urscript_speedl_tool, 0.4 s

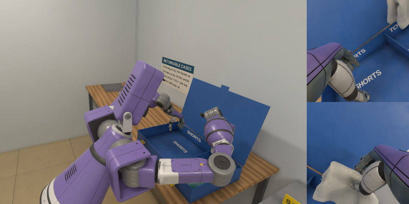R 429 556 922, 17 98 10, 86 -20 47, 8, tips 17 37 123, 24 61 125, 6 60 125, -10 43 56. L 179 597 1081, 0 100 0, -90 0 -44, 62, tips 15 -9 125, 21 -85 125, 4 -85 125, -13 -86 121. Base. Camera 789, 2 37 93, 100 -6 0

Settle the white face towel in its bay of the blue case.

speedl(in_tool([0.000, 0.000, 0.000, 0.00, 0.00, 0.00]), a=5) # right
rq_move(255) # right
set_thumb([0.000, 0.000, 0.000]) # right
set_index([0.000, 0.000, 0.000]) # right
set_middle([0.000, 0.000, 0.000]) # right
set_ring([0.000, 0.000, 0.000]) # right
speedl(in_tool([0.000, 0.000, 0.000, 0.00, 0.00, 0.00]), a=5) # left
rq_move(91) # left
set_thumb([0.000, 0.000, 0.000]) # left
set_index([0.000, 0.000, 0.000]) # left
set_middle([0.000, 0.000, 0.000]) # left
set_ring([0.000, 0.000, 0.000]) # left
set_base([0.000, 0.000, 0.000])
